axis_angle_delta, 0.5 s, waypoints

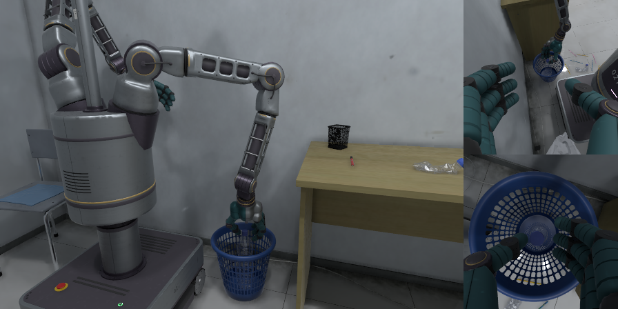R 344 -480 343, 41 13 -90, 31 -95 1, 53, tips 0 -42 232, 37 39 235, 0 39 235, -37 39 235. L 457 25 952, -8 -78 -63, -98 17 -9, 100, tips 0 66 232, 37 -62 235, 0 -62 235, -37 -62 235. Camera -897 -863 1106, 91 33 -27, 33 -94 -3

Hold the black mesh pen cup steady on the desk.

right position: -2.6 -0.7 19.6; rotation: 0.59 -0.79 0.15 0.1; gripper: 7.0; thumb: 0.0 -0.9 0.0; index: 0.0 0.8 0.0; middle: 0.0 0.8 0.0; ring: 0.0 0.8 0.0
left position: 0.0 0.0 0.0; rotation: -0.66 -0.75 0.04 0.1; gripper: 10.0; thumb: 0.0 -0.1 0.0; index: 0.0 0.0 0.0; middle: 0.0 0.0 0.0; ring: 0.0 0.0 0.0
